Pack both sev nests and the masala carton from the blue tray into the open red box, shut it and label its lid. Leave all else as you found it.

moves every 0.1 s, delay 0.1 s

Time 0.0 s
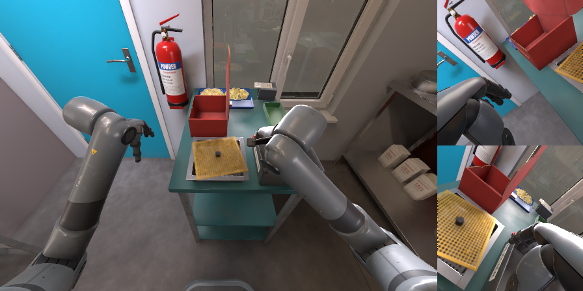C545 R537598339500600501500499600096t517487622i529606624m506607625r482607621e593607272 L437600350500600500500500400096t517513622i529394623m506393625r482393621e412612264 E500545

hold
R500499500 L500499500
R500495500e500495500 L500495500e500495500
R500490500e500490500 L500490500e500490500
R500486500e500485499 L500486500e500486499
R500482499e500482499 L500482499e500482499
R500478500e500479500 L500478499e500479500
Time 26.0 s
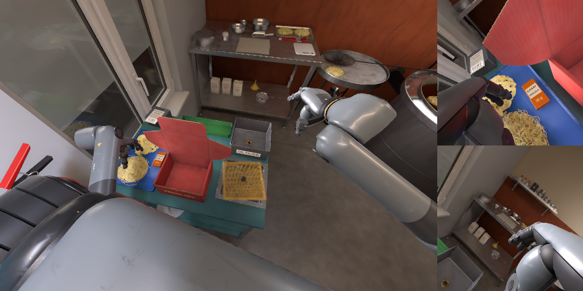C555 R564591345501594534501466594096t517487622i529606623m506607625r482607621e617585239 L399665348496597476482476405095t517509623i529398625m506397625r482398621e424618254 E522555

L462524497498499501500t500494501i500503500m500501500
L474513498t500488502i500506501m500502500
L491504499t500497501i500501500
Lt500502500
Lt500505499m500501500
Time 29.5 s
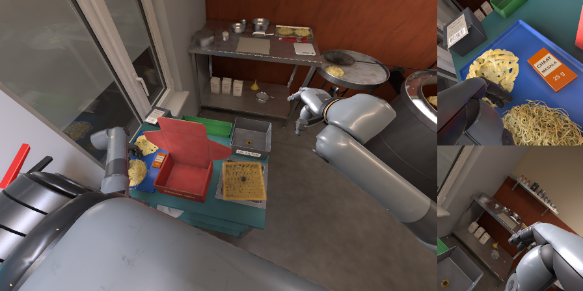C555 R564591345501594534501466594096t517487622i529606623m506607625r482607621e617585239 L389689358492593464480463409087t517506624i528402625m506402625r483401621e429617279 E522555

L501512498
L500509499
Lm500498500
R499501503500500500500 Li500498499
Li500497499m500497500
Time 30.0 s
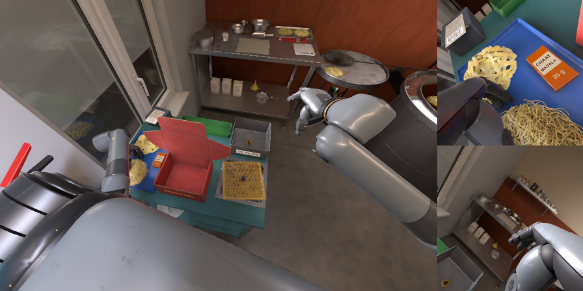C555 R564591346500594534501466594096t517487622i529606623m506607625r482607621e616585240 L389691359492594466479466408085t517505624i528404625m506403625r483401621e428617281 E522555

L500506497m500496500
L499503491i500496499
L498500487497500500500i500496499m500496500
L498500488i500499500
L498501493497500500500i500501501
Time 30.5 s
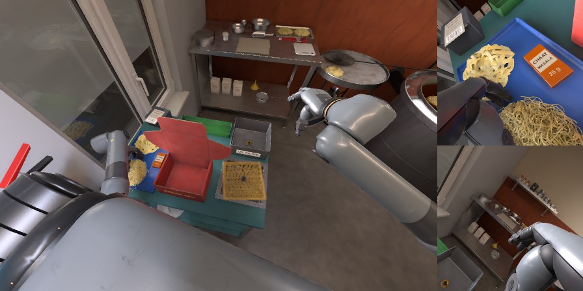C555 R564591345501594534501466594096t517487622i529606623m506607625r482607621e617585239 L389690355492594465479465409090t517505624i529400624m506399624r483401621e429618276 E522555

L500499499491500501500
L501496503486500503500m500501501
L501493504486500503500m500502501
L500490503490500502500
L500486502495500501500
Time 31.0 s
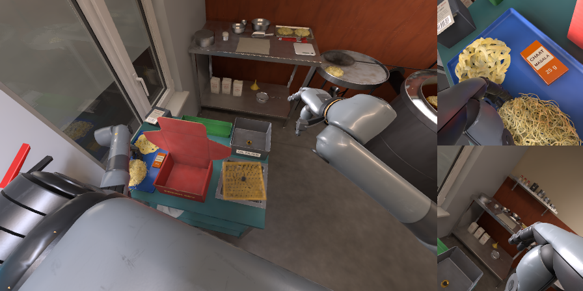C555 R564591345501594534501466594096t517487622i529606623m506607625r482607621e617585238 L389687355489585449481448417088t517505624i528401625m506400625r483401621e427615284 E522555

L500484499497500501500m500501500
L500482497497500501500m500501500
L500480497
L499479496497500500500
L498479494495500501500e501500501
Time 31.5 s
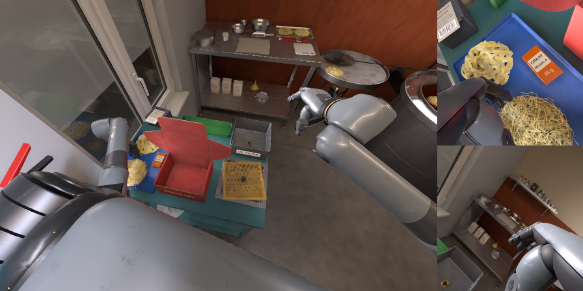C555 R564591346501594534501466594096t517487622i529606623m506607625r482607621e617585239 L389677354488583445482444419088t517505624i528401625m506401625r483401621e426615284 E522555

L497478492495500501500
L498477490495500501500
L497477487495500501500
L497479487495500501500t500497500i500502500m500502500r500503500
L498484488495500501500t500496500i500504500m500504500r500504500
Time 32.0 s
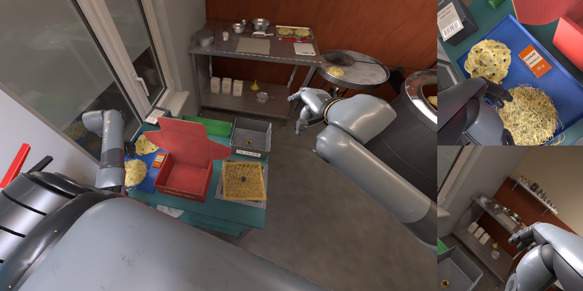C555 R564591346501594534501466594096t517487622i529606623m506607625r482607621e617585239 L387665348486577438483437425087t517505624i528402625m506401625r483401621e425615282 E522555

L498487490495500501500t500496500m500504500r500505500
L498490491495500500500t500496500i500503500m500505500r500505500
L498491492495500500500t500496500i500503500m500505500r500505500
L498493493495500501500t500496500i500503500m500505500r500504500
L499494494495500501500t500496500i500503500m500505500r500505500
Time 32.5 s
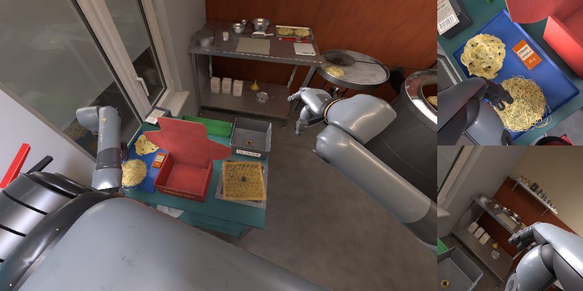C555 R564591345501594534501466594096t517487622i529606623m506607625r482607621e617585239 L386659343485571432484430430073t517498624i528407625m506408625r483409621e424615281 E522555

L499496495496500501500t500496500i500503500m500505500
L499497496497500501500t500496500i500503500m500505500r500505500
L499498497t499496500i500503500m500505500r500504500
L499499498498500500500t499496500i499506500m500505500r500505500
L500500499t500496500i500503500m500504500r500504500
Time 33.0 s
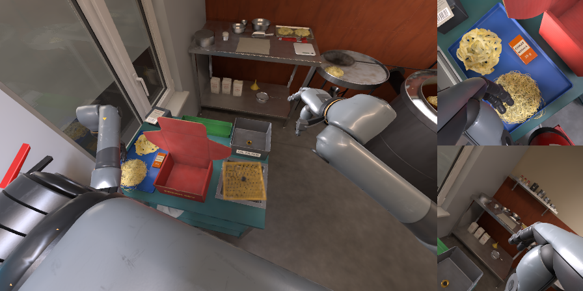C555 R564591345501594534501466594096t517487622i529606623m506607625r482607621e617585239 L386658341484567428485426434061t517492624i527412625m506416625r484416621e423614281 E522555

L501502500i500505500m500505500r500505500
L501506501t500496500
L500510501t500496500i500504500m500504500r500504500
L500514499504500500500t500496500i500504500
L499518497508500499500t500496500i500504500
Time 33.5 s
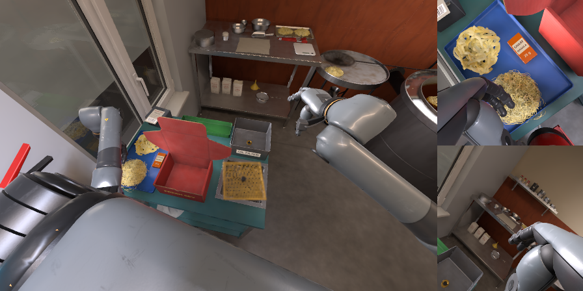C555 R564591345501594534501466594096t517487622i529606623m506607625r482607621e617585239 L386662341484568429485427433050t517487624i527419625m506422625r485422621e424614281 E522555

L499520495511500498500t500499500i500501500
L498520493512500497500t500495499i500503499m500503499r500505500
L499520493514500497500t500496500i500505500m500505500
L498519494513499497500t500491500i499510500m500511500r501510500
L499512497508499498500t500489500i499512500m500512500r501512500
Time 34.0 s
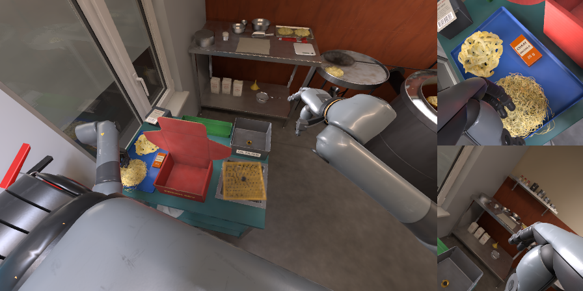C555 R564591346501594534501466594096t517487622i529606623m506607625r482607621e617585239 L385673339488583446482445419037t517481624i526425625m506428625r485428621e427619270 E522555

L500504501t500489500i499513500m500507500r501507500
L501500504t500494500i499506500m500505500r500505500
L501500504i500504500m500503500r500502500
Lm500501500
L500499500t500496499i500504499m500501499
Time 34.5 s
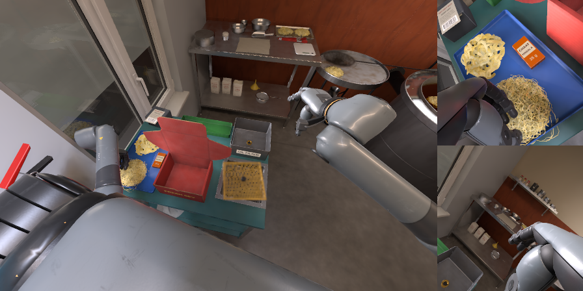C555 R564591345501594534501466594096t517487622i529606623m506607625r482607621e617585239 L386674340489585448482447417017t517471624i525437625m506437625r486437621e428619270 E522555

Lt500498500i500501500m500501500
Lt500497499i500502499
L500500500501500500500t500496499i500502499m500501500
L501501503t500506501i501493501m500492501r499492501
L502502506502500500500t499525503i502474503m500481502r498481502
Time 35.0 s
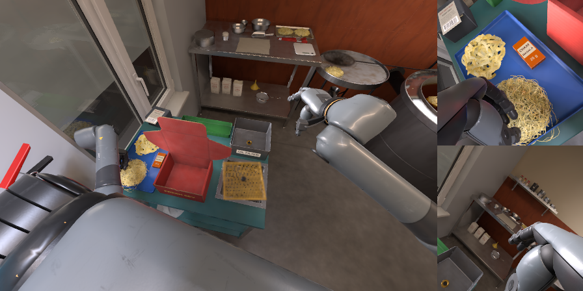C555 R564591345501594534501466594096t517487622i529606623m506607625r482607621e617585239 L386674340489585449482447417013t517467623i525439624m506437625r486436621e428619270 E522555

L502501508503500499500t500537501i503464501m500468501r497468500
L502501507503500499500t500531499i503471499m500475500r498474499
L501501507503500500500m500481498r498482498
L502502507503500500500
L502502507503500499500
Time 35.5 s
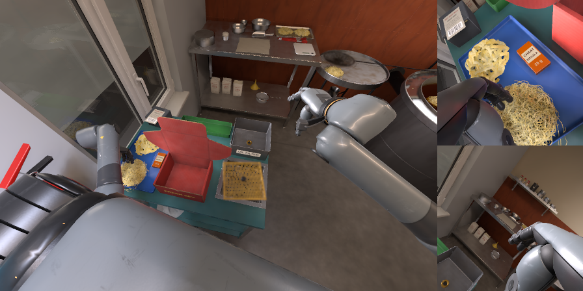C555 R564591345501594534501466594096t517487622i529606623m506607625r482607621e617585239 L387675345489588453481452414086t517505624i528402625m506402625r483402621e428619271 E522555

L502502507502500499500
L501501507502500500500
L501501507503500500500
L501502507503500499500
L502502507503500499500
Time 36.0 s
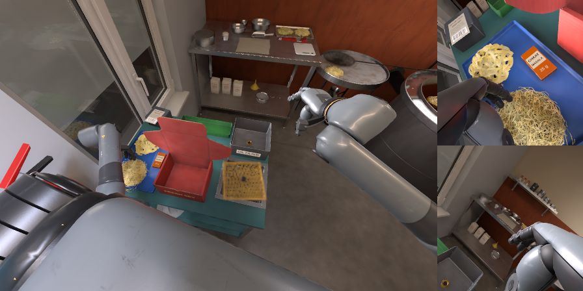C555 R564591345501594534501466594096t517487622i529606623m506607625r482607621e617585239 L388676349491590457480456412088t517506624i528402625m506401625r483401621e429618273 E522555

L502501507503499500500
L502502507503499499500
L502502507503500499500
L501502507503500500500
L501503506503500500500
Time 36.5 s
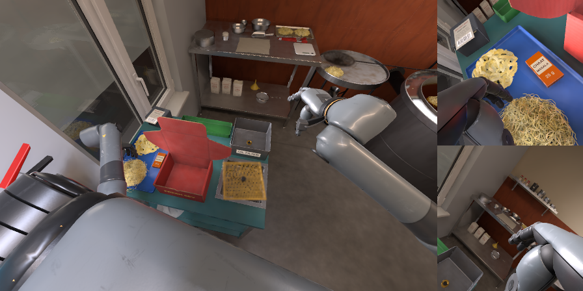C555 R564591345501594534501466594096t517487622i529606623m506607625r482607621e617585239 L389677353492592462481461410088t517506624i528402625m506401625r483401621e429618274 E522555

L501504505
L501508504501500500500
L501513505
L501516505
L501517504
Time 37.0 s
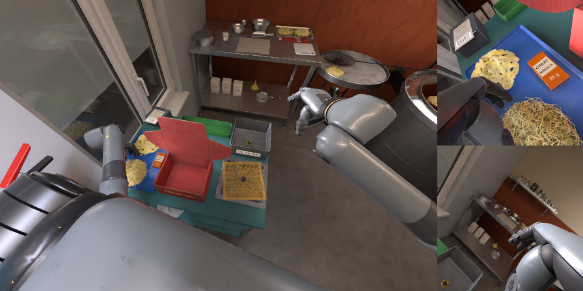C555 R564591345501594534501466594096t517487622i529606623m506607625r482607621e617585239 L389683356492593464481463409088t517506624i528402625m506401625r483401621e429618276 E522555

L501515501
L500513499
L500513499
L500512499
L500507500
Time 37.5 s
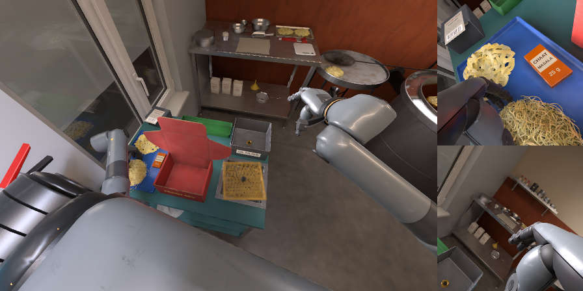C555 R564591345501594534501466594096t517487622i529606623m506607625r482607621e617585239 L389690356492593464481463409088t517506624i528402625m506401624r483401621e429617278 E522555

hold
hold
hold
L498501493i500499500
L497499488m500498500
L498499489
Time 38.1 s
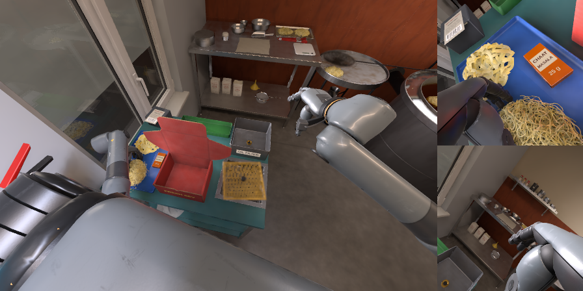C555 R564591345500594534501466594096t517487622i529606623m506607625r482607621e617585239 L389690354492593465481464409088t517506624i528401625m506401624r483401621e429618276 E522555

L500500494498500500500
L501498500493500501500
R500500500 L501495504487500502500
L501492505487500502500i500501500m500502501
L501489504491500502500m500503501
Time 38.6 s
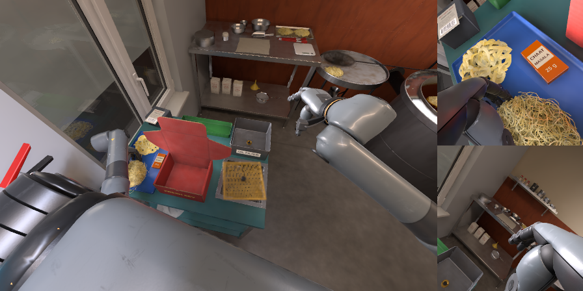C555 R564591346501594534501466594096t517487622i529606623m506607625r482607621e617585239 L389689353490588453481452414090t517506624i528401625m506399624r483401621e428616282 E522555

L500486501495500501500
L500484499497500501500
L499481497497500501500m500502500
L499480496497500500500m500503500
L499479495497500500500e501501500
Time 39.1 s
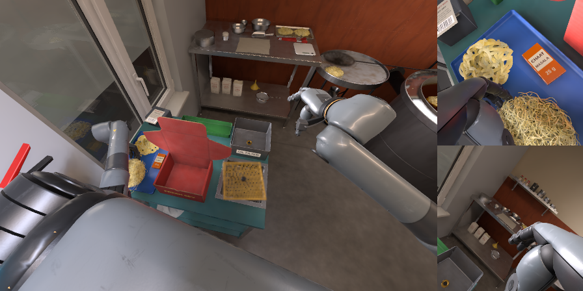C555 R564591346501594534501466594096t517487622i529606623m506607625r482607621e617585239 L389680353488583446483445419089t517506624i528401625m506400625r483401621e427615283 E522555

L499479494496500501500
L499478491495500501500m500502500
L497477489495500501500
L497478487495500501500
L497479486495500501500t500497500i500502500m500501500r500503500
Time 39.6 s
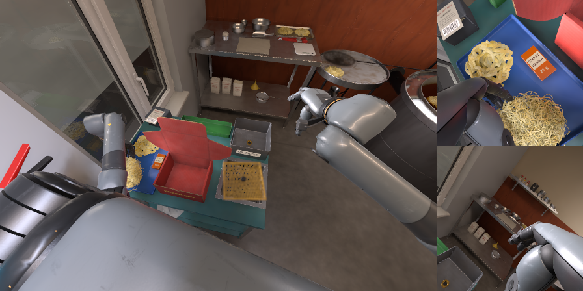C555 R564591345501594534501466594096t517487622i529606623m506607625r482607621e617585239 L387668348487579440484439423088t517506624i528401625m506401625r483401621e426616281 E522555

L497483487495500500500i500501500r501506500
L498487489494500500500t500494501i500503501m500502500
L498490491494500501500t500493501i500504501m500503500r500504500
L498492491495500501500t500493501i500505501m500503500r500502500
L498494492495500501500t500493501i500504500m500503500
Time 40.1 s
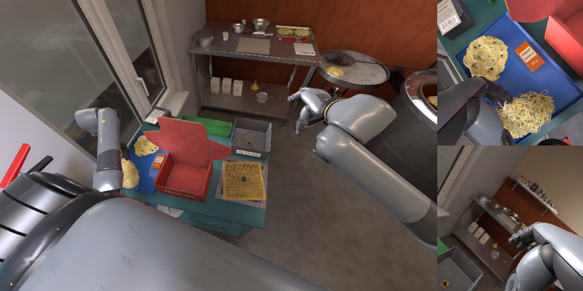C555 R564591345501594534501466594096t517487622i529606623m506607625r482607621e617585239 L386660342485573434484432428078t517499625i528405626m506403624r483407621e425615279 E522555

L499495493495500501500t500496500i500503500m500502500r500502500
L499496495496500501500t500494500i500504500m500503500r500502500
L499498496497500500500t500498500i500502500r500502500
L499499496497500500500t500494500i500505500m500503500r500503500
L500499497t500498499i500503499r500503500
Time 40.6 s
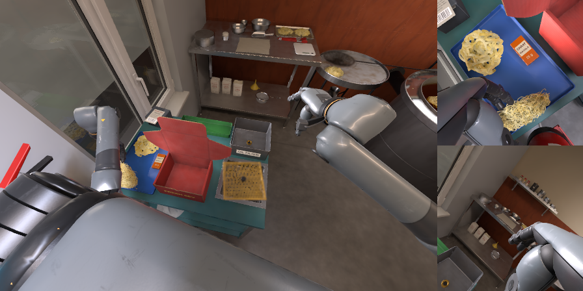C555 R564591345501594534501466594096t517487622i529606623m506607625r482607621e617585239 L386657339485568429485427433066t517492625i527410626m506408624r484409621e424615280 E522555

L500500499498500501500t500495499i500504499m500503500r500503500
L500502500i500503500m500504500r500504500
L500506501500500500500t500492499i500506500m500507500r501506500
L500510501t500495499m500507500r501507500
L500514499504500499500t500494499i500506499m500506500r501506500
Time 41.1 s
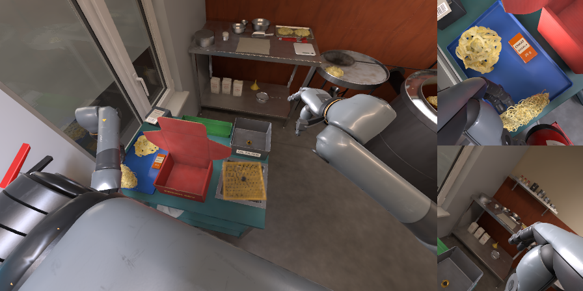C555 R564591345501594534501466594096t517487622i529606623m506607625r482607621e617585239 L385659339484567427486426435052t517484624i527417625m506414624r484416621e424615280 E522555

L500517497508500498500t500494499i500507499m500507500r500505500
L499520494511500498500t500493499i499507499m500506499
L498521494512500498500t500496500m500505500r501507500
L499520493513500497500t500493499i500506500m500506500r501507500
L499518494514500497500t500493499i500506500m500505500r501507500
